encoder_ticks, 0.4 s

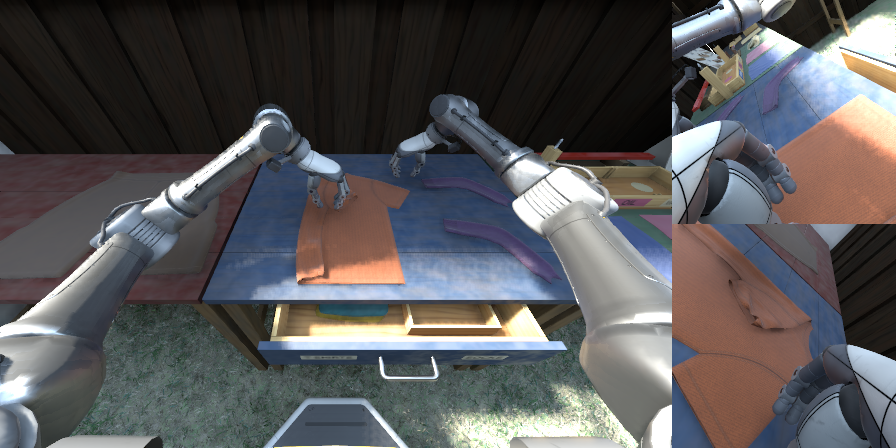R joints 70 41 -45 59 91 -74 -56, 817 -243 868, 15 -9 -98, 22 97 -5, 34, tips 14 26 134, 25 76 135, 7 76 135, -11 76 131. L joints 60 36 -38 107 85 -82 -15, 605 22 909, 0 -1 -100, -5 100 -1, 27, tips 15 -29 135, 25 -73 136, 7 -73 136, -11 -74 131. Torso joints 600. Base. Head 0 45. Camera 138 0 1301, 70 0 -71, 0 -100 0
2845,2516,1541,2717,3089,1202,1412,34,14,26,134,25,76,135,7,76,135,-11,76,131,2730,2456,1619,3270,3018,1115,1880,27,15,-29,135,25,-73,136,7,-73,136,-11,-74,131,600,0,0,2048,2049,2560

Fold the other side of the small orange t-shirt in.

2868,2499,1552,2643,3200,1097,1352,34,15,26,134,25,75,135,7,76,135,-11,76,131,2729,2456,1618,3269,3018,1116,1879,27,15,-29,135,25,-73,136,6,-72,136,-11,-74,131,601,0,0,2048,2047,2559
